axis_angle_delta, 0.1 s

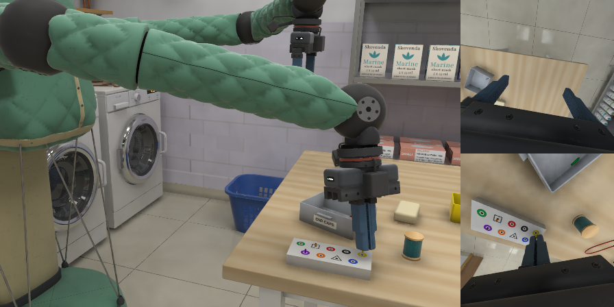R 1076 -276 843, 18 -18 -97, 71 71 0, 2. L 853 125 1045, 0 0 -100, 0 100 0, 110. Camera 1122 -904 1157, -40 87 -28, 91 42 1

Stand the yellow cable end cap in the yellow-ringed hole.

right position: 0.1 0.0 -0.2; gripper: 0.5
left position: 0.0 0.0 0.0; rotation: -0.04 -0.96 -0.28 0.1
